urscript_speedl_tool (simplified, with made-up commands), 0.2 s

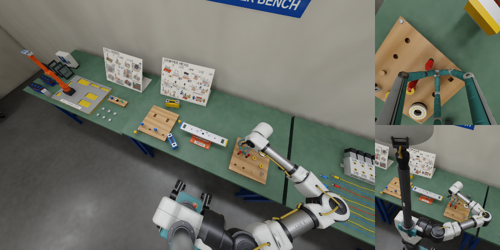R 380 939 306, 0 100 0, 22 0 98, 10, tips 0 -12 199, 10 5 199, -10 5 199. Base. Camera 973, 0 88 47, 100 0 0

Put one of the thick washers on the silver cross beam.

speedl(in_tool([-0.002, 0.001, -0.006, 0.00, 0.00, 0.00]), a=5)
rq_move(255)
set_thumb([0.000, 0.010, -0.005])
set_index([-0.015, -0.011, -0.005])
set_middle([0.016, -0.010, -0.005])
set_base([0.000, 0.000, 0.00])
